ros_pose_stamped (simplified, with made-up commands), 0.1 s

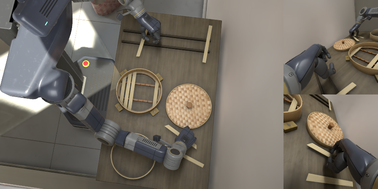R 580 -279 22, 2 3 -100, 49 87 4, 5, tips 18 32 106, 19 60 108, 6 44 69, -10 41 61, -21 40 55. L 379 121 137, 20 -47 -86, -87 32 -37, 8, tips 18 -30 106, 18 -64 108, 6 -43 74, -10 -40 66, -21 -39 60. Base. Camera 425 -422 1463, -4 21 -98, 99 14 -1
right_pose: {position: {x: 0.5797, y: -0.2795, z: 0.0223}, orientation: {x: 0.251, y: 0.968, z: 0.017, w: 0.007}}
right_gripper: {position: 0.0048}
right_thumb: {thumb_x: 0.0181, thumb_y: 0.0324, thumb_z: 0.1062}
right_index: {index_x: 0.0186, index_y: 0.0602, index_z: 0.1080}
right_middle: {middle_x: 0.0064, middle_y: 0.0442, middle_z: 0.0686}
right_ring: {ring_x: -0.0098, ring_y: 0.0410, ring_z: 0.0610}
right_little: {little_x: -0.0214, little_y: 0.0405, little_z: 0.0550}
left_pose: {position: {x: 0.3794, y: 0.1208, z: 0.1368}, orientation: {x: 0.521, y: -0.812, z: 0.260, w: 0.046}}
left_gripper: {position: 0.0081}
left_thumb: {thumb_x: 0.0176, thumb_y: -0.0303, thumb_z: 0.1063}
left_index: {index_x: 0.0181, index_y: -0.0637, index_z: 0.1078}
left_middle: {middle_x: 0.0063, middle_y: -0.0432, middle_z: 0.0739}
left_ring: {ring_x: -0.0095, ring_y: -0.0400, ring_z: 0.0659}
left_little: {little_x: -0.0209, little_y: -0.0394, little_z: 0.0598}
base: {forward: 0.0000, left: 0.0000, turn_left: 0.000}

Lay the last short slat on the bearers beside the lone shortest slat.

right_pose: {position: {x: 0.5571, y: -0.2543, z: 0.0428}, orientation: {x: 0.322, y: 0.946, z: 0.033, w: 0.015}}
right_gripper: {position: 0.0020}
right_thumb: {thumb_x: 0.0180, thumb_y: 0.0335, thumb_z: 0.1052}
right_index: {index_x: 0.0190, index_y: 0.0576, index_z: 0.1069}
right_ring: {ring_x: -0.0099, ring_y: 0.0412, ring_z: 0.0609}
right_little: {little_x: -0.0205, little_y: 0.0404, little_z: 0.0556}
left_pose: {position: {x: 0.3794, y: 0.1210, z: 0.1367}, orientation: {x: 0.521, y: -0.812, z: 0.260, w: 0.046}}
left_gripper: {position: 0.0080}
left_thumb: {thumb_x: 0.0176, thumb_y: -0.0297, thumb_z: 0.1066}
left_index: {index_x: 0.0181, index_y: -0.0636, index_z: 0.1077}
left_middle: {middle_x: 0.0063, middle_y: -0.0433, middle_z: 0.0737}
left_ring: {ring_x: -0.0096, ring_y: -0.0400, ring_z: 0.0656}
left_little: {little_x: -0.0207, little_y: -0.0394, little_z: 0.0600}
